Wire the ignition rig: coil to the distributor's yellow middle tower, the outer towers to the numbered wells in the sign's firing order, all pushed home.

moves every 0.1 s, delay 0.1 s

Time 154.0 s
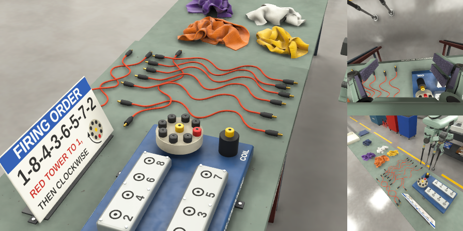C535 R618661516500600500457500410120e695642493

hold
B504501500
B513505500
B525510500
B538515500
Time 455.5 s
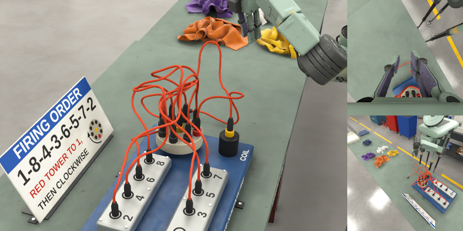C535 R556652585519598510551499414028e587633510

R476525555495529514500
R473530552497530513500e464506539
R471535548499531513500
R468542540500532513500
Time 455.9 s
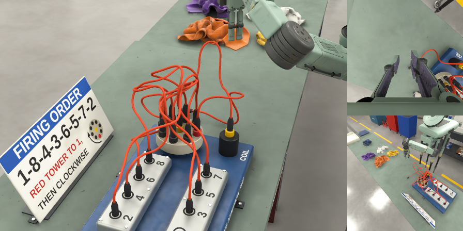C535 R546664607502600499510499400028e571634527

R467549527501531510500
R468555509502528506500e489531496
R470556492502523503500e501522483
R471556476501519501500e505527475
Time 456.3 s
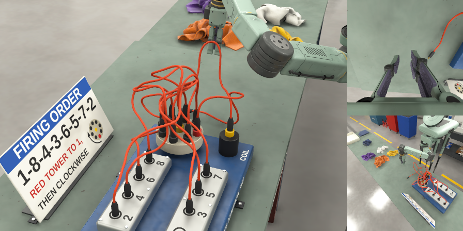C535 R533685613493600501470499405028e565645529

R471552466501515500500e507532472
R472540457501510499500
R474528451500506500500
R477520451
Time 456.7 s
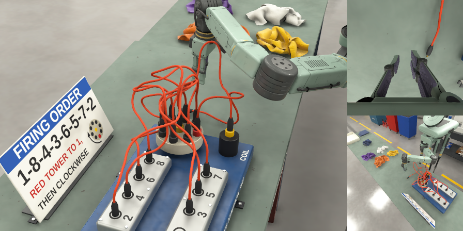C535 R522702597494600503454500411028e570657517

R481518456
R486515466
R491513477
R496508488
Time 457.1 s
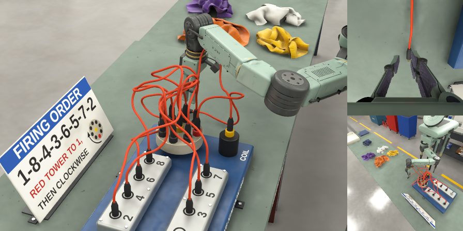C535 R516709582494600503454500411028e575661510

R499503496
hold
hold
R501508500501500503500
R502516500503500505500
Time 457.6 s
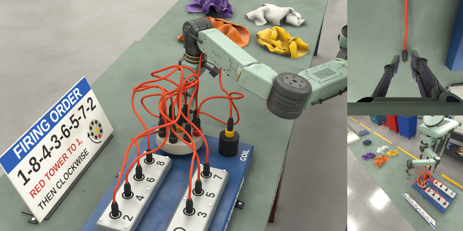C535 R516710581493600503454500411028e576662509

R502520499503500505500
R501518500
R500516500
R500512500
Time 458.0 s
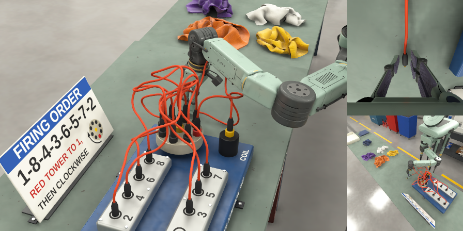C535 R516717581488599506454500411028e578666506

R500506500
hold
hold
R500500500500500500472
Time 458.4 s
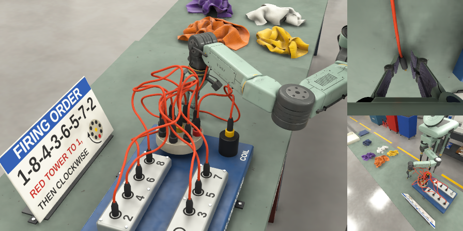C535 R516720581488599506454500411028e578668506

hold
hold
hold
hold
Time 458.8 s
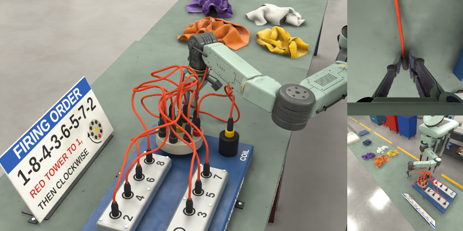C535 R516720581488599506454500411016e578668505

hold
hold
hold
hold
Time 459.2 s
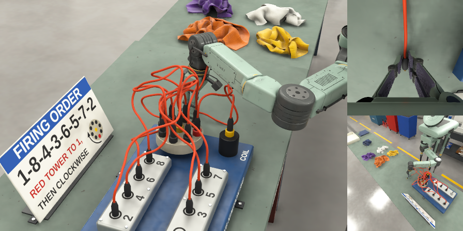C535 R516720581488599506454500411015e578668505

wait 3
R499501500
hold
hold
R502487507
R505474515
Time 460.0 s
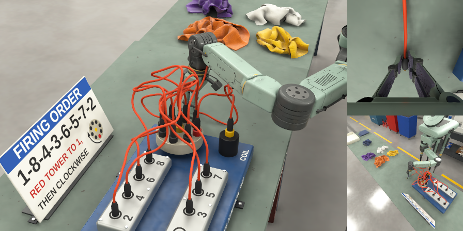C535 R516718582488599506454500411015e578667506

R511468532
R517472546500499499500
R524472553499497498500
R529470551498495496500
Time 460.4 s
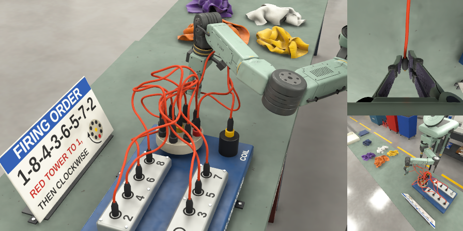C535 R523706599489599505456500410015e570658516

R533467547498493495500
R535466542498491493500
R539461535498488492500
R542458525497486490500
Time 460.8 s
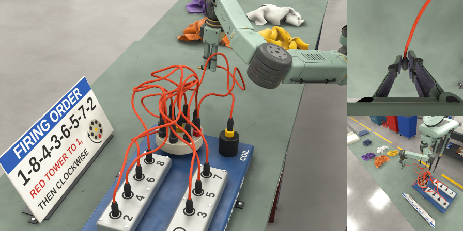C535 R538691616497600501468500405015e564647531

R545454512497483489500
R546453500498480488500
R546453489499478487500
R543454481500477487500
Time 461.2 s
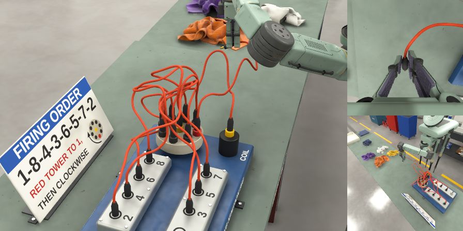C535 R557672618513599499494500400015e567636534

R537453472501474486500e527480472
R531452465502472486500e533483465
R522452459503471486500e537489460
R514453455504471486500e530505461
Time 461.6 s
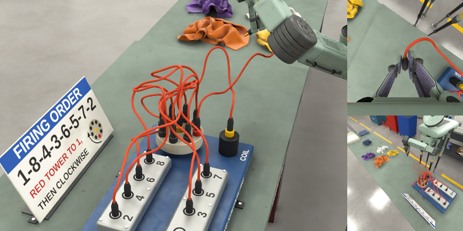C535 R570652605529595510532500405015e580629520

R506455451506470487500e529511461
R499457448506470489500e530513463
R494460446507470490500e536508465
R491464446508470491500e540505469
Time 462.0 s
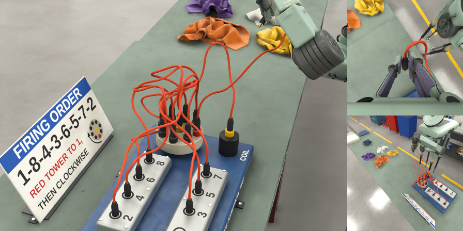C535 R571634585534588532569500427015e593633505

R487468443508469493500e543504471
R485471441509469494500e541503476
R482476440509469495500e540505479
R480481440509470497500e536505483
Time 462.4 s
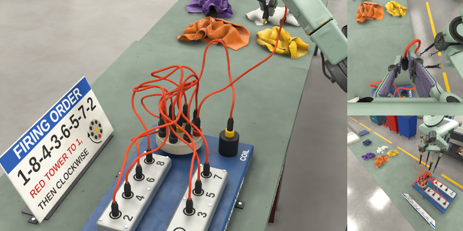C535 R565622561522580556593500463015e610634495

R477485438509469498500e534506485
R476490439508470499500e529507488
R474495439508470500500e526507490
R473499439507471501500e524507492
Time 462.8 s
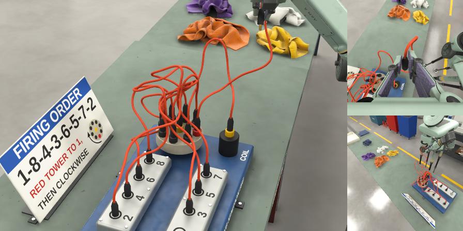C535 R556617535496571570600499507015e622637490

R473504439507472502500e521509492
R474508438506473502500e518509493
R475512438505475503500e516509494
R475516438504476503500
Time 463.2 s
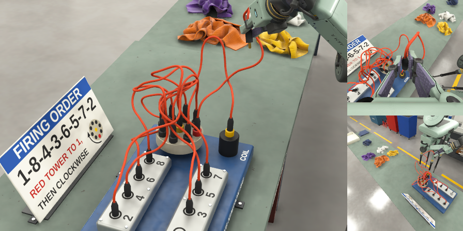C535 R545619510467564570590499543015e629641487

R476520438504478504500
R477523438504479504500
R478526440503481503500
R479528441502482503500
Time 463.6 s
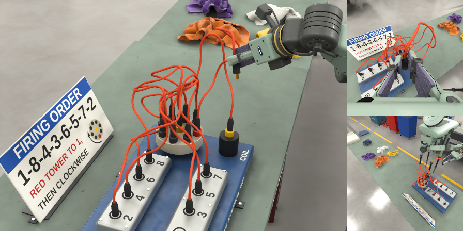C535 R536628485445557561574499567015e632647485

R479531442502482504500
R479533442502483504500
R480535445502484504500
R480538447502485504500
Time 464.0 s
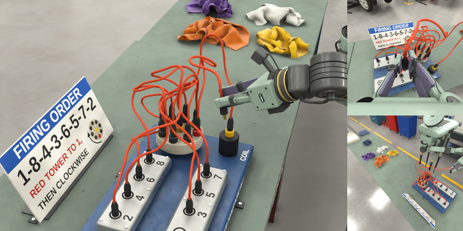C535 R528641461430552548556499583015e630654483

R480542450502486505500
R480546453502488506500
R481553460502490508500e496531496
R482556468503492508500e496536498
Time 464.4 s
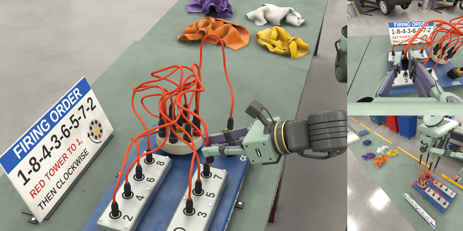C535 R522656443420545538543499590015e627661482

R483556476503494508500e493537499
R481555482502496507500
R481547492501497505500
R481539499
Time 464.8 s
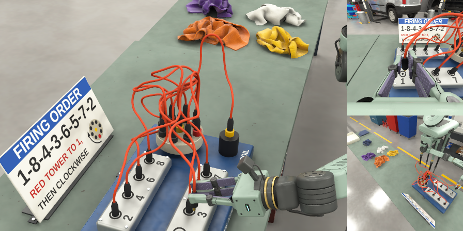C535 R514681434412534534536500593015e623678482

R485530503
R489525504
R494513502
hold
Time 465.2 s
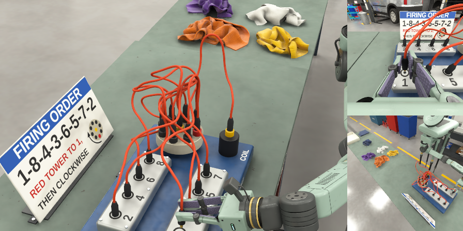C535 R509691435412534533535500594015e620683483

hold
hold
hold
R500505500501500500500
R499509500
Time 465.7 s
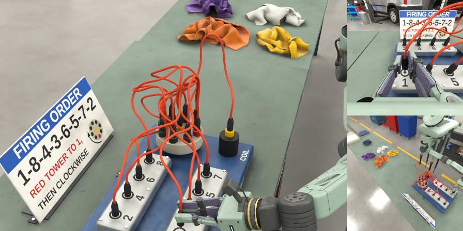C535 R509691435412534533535500594015e620683483

R499510500
R499507500
R500506500
R500507500
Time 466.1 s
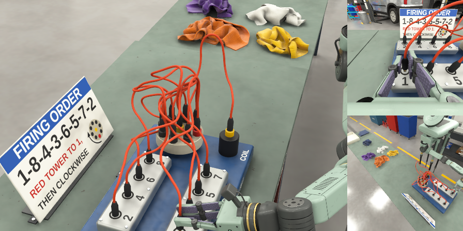C535 R508695435412534533535499594015e619685484

hold
hold
R500513499500500497500
R500523499499499495500
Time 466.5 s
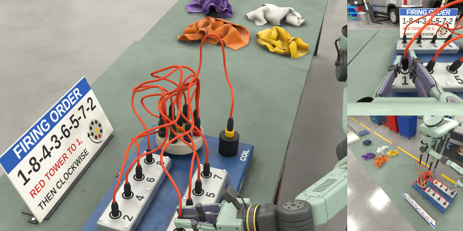C535 R508696435412533533535499594015e619686484

R500529498499499494500
R500531498499499493500
R500532498499500493500
R500529498
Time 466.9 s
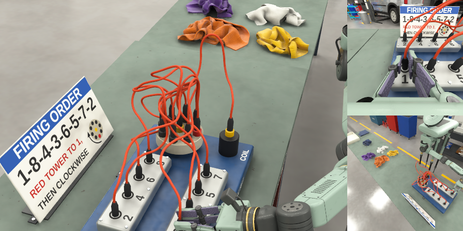C535 R508698435412534533534499594015e619687484

R500530498
R500528498
R501520499499500495500
R501511499500500497500
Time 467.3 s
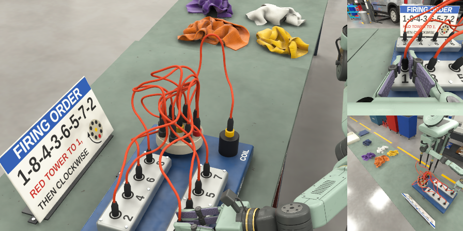C535 R508698435412534533535500594015e619687484

R501504499500500499500
R502500499500501500500
R502499499
R502499499500500500500
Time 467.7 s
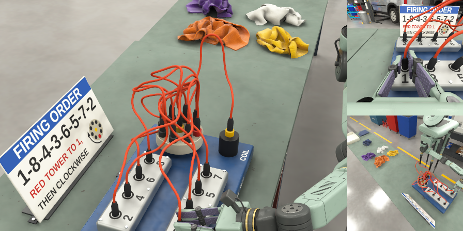C535 R508698435412533533535499594015e619687484

hold
hold
R502499499500500500510
R502499499500500500508
hold
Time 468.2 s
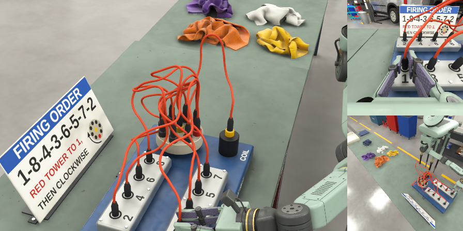C535 R508698435412533533535499594018e620687484

hold
R501499500
R512494496
R521489492
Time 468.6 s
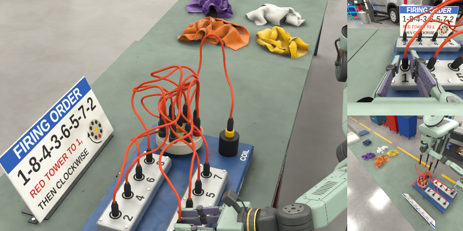C535 R509698435412533533535499594023e621687484

R518491493
Re501503500
R500500500500500500540e495507501
R509494497500501498540e499500501
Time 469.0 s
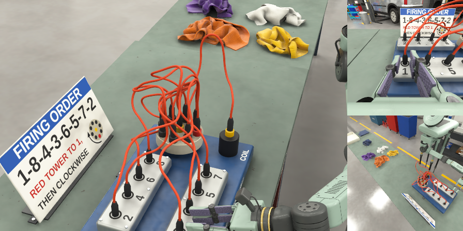C535 R515695432412533533535500594023e624687483

R525483492499501495540
R535472493497503488540
R537464498494506480540
R530458508491507474535
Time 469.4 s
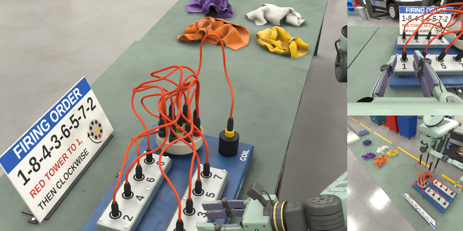C535 R525687430417544535538498593050e626676482

R523453518489505472500
R519456525488503474500
R520461528489501478500
R523471525492499483500e519468503
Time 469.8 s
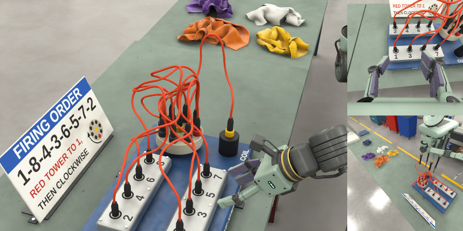C535 R535668438442576529542497591080e627655483

R524478522493499488500
R522483518494499491500
R517488514496499494500
R511493508498499497500
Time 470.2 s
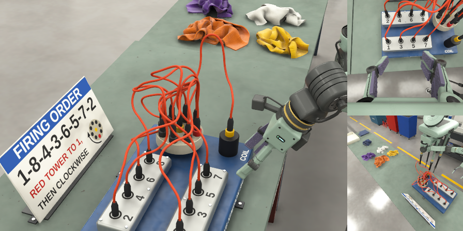C535 R544659446455587520540500592080e636647484

hold
R501500501
hold
hold
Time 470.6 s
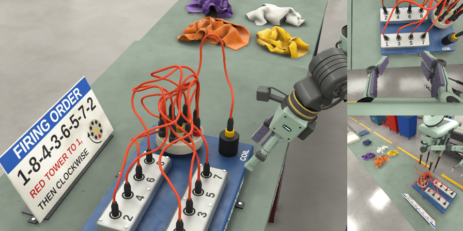C535 R546658448456588518539500592080e638647484

hold
hold
hold
hold
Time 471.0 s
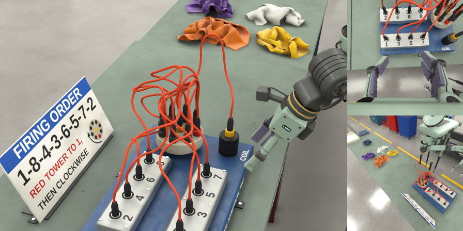C535 R546658448456588519539500592080e638647484

hold
hold
hold
hold
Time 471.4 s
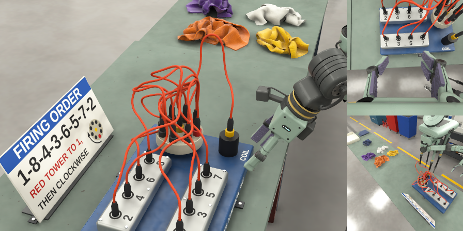C535 R546658448456588519539500592080e638647484

done
